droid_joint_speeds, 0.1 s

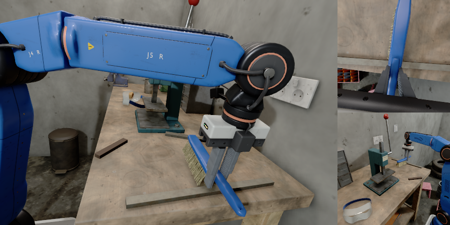R joints 20 8 82 6 92 -110, 850 -251 48, 0 12 -99, 100 -1 -1, 22. Camera 626 -547 321, 27 91 -32, 96 -24 13

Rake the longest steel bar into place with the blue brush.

[-0.11, -0.06, -0.04, 0.04, 0.01, 0.30, 1.00]
